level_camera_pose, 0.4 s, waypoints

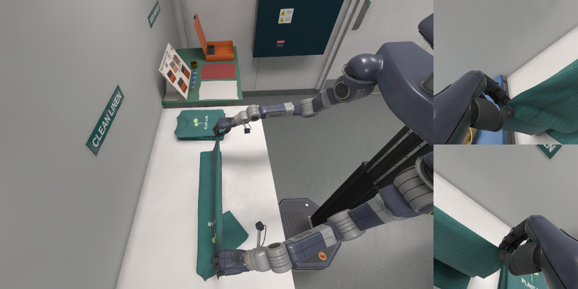R -27 849 748, -38 92 0, -92 -38 0, 0, tips 16 45 122, 20 59 126, 3 58 125, -13 52 121, -27 53 110. L -26 851 121, -38 92 0, 92 38 0, 0, tips 16 -45 122, 19 -60 126, 5 -59 125, -13 -53 122, -27 -56 110. Base. Camera 1030, -4 78 62, 100 5 0
R493712437462592500408462500000t500500500i500500500m500500500r500500500l500500500 L493713280462592500592538500000t500500500i500500500m500500500r500500500l500500500 B500500500

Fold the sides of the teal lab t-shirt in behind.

R500719437457590500410457500000t503522489i500481493m501491496r500501500 L501720280457590500590543500000t503478489i500517493m500509496r500499499
